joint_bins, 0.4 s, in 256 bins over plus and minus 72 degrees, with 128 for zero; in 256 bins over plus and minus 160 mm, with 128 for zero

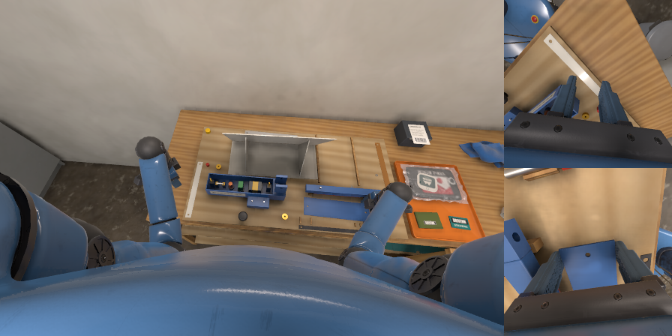R joints 38 7 78 0 -85 -127, 387 -458 824, 0 0 -100, -100 3 0, 80. L joints 20 0 110 0 -110 -71, 407 336 957, 0 0 -100, 77 63 0, 36. Torso joints 805. Base. Camera 93 7 1712, 46 4 -89, 9 -100 0

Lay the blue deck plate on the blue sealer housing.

128 126 142 128 116 128 189 129 128 128 128 128 127 98 128 128 128 128
